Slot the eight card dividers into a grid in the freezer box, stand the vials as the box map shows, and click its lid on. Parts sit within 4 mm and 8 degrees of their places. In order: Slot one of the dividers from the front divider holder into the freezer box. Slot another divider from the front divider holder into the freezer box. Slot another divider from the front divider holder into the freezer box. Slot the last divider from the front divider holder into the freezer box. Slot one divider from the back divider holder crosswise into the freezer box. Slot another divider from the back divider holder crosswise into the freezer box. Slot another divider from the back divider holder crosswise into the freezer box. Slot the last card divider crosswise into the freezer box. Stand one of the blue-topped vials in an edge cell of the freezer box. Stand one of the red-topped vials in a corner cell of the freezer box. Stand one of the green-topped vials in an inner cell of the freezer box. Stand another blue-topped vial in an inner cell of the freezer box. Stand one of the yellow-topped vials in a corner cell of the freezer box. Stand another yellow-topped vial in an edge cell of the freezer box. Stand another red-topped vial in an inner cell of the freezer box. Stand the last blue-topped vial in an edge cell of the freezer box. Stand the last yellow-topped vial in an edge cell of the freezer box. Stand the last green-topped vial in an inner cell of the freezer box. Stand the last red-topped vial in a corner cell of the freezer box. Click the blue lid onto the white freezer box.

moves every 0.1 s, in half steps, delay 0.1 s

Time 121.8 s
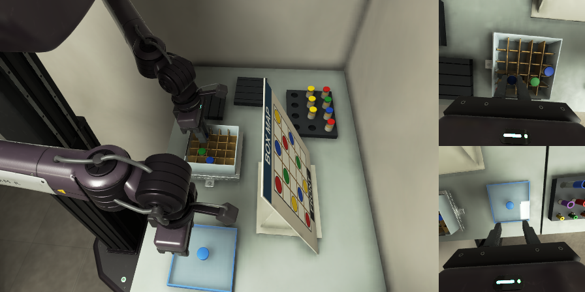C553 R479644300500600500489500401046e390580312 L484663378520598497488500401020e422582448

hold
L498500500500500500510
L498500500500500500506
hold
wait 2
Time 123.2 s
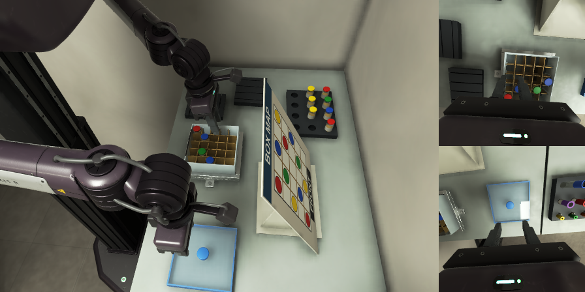C553 R479644300500600500489500401046e390580312 L495656384520598497488499401026e419583445

L596500544
L597498542
L600498537
L603498531
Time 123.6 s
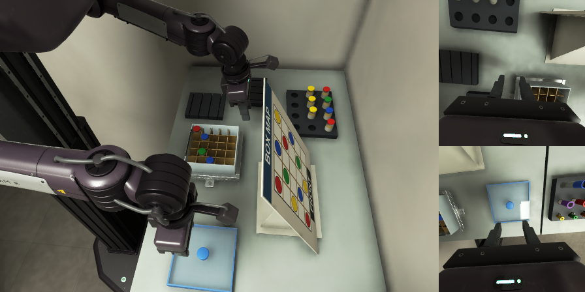C553 R479644300500600500489500401046e390580312 L516656393519598497488499401033e423588430

L604498524
L602498518
L604498516
L603498512
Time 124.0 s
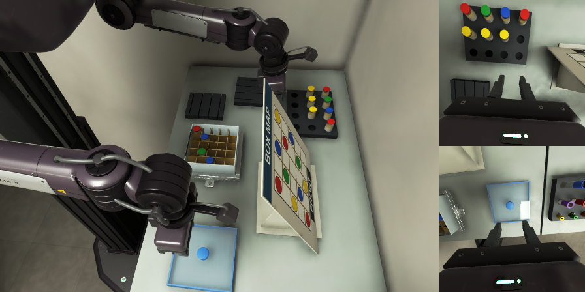C553 R479644300500600500489500401046e389580312 L539656399519598497488499401033e442590422

L599502511
L576510510
L540522506
L513524503
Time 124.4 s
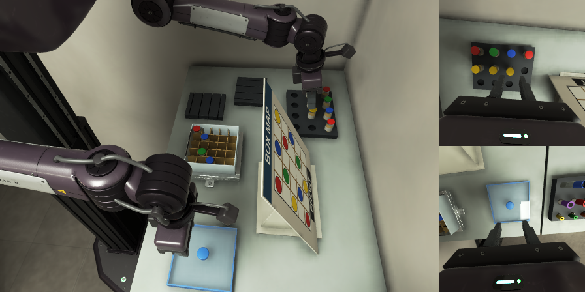C553 R479644300500600500489500401046e389580312 L560658401519598497488499401033e462587419

hold
hold
hold
hold
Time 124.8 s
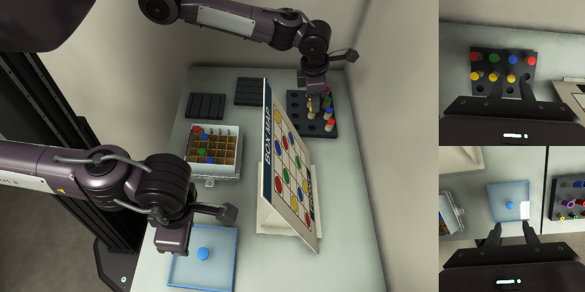C553 R479644300500600500489500401046e389580312 L562661402519598497488499401033e465586419

hold
hold
hold
hold
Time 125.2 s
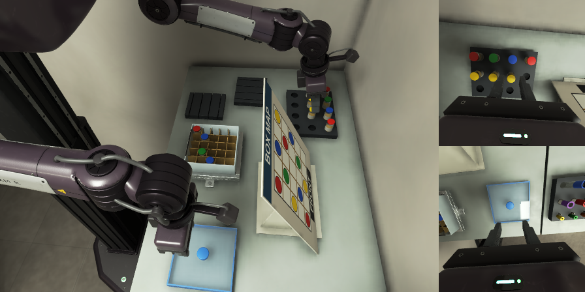C553 R479644300500600500489500401046e389580312 L562661402519598497488499401033e465586419

hold
L498510500
L496520501502498500500
L497520503
L497516503
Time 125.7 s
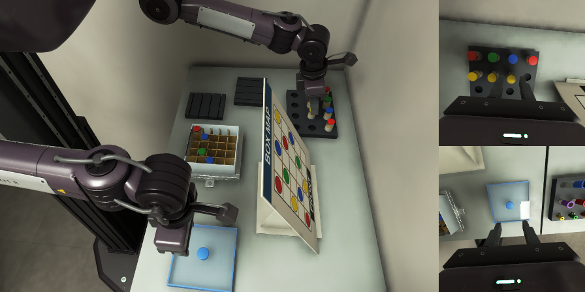C553 R479644300500600500489500401046e389580312 L562664402519598498489500401033e465586419

L496510501
hold
hold
L498498500500500500483
hold
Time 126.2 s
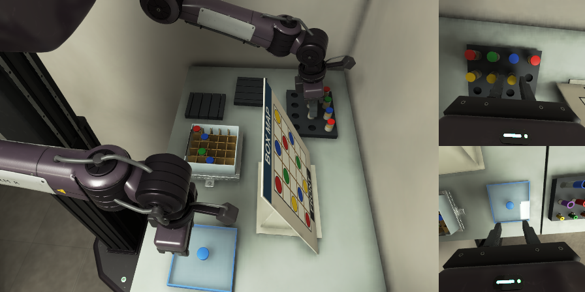C553 R479644300500600500489500401046e389580312 L562666402519598498489500401033e466586419

hold
hold
hold
hold
L498498500500500498495
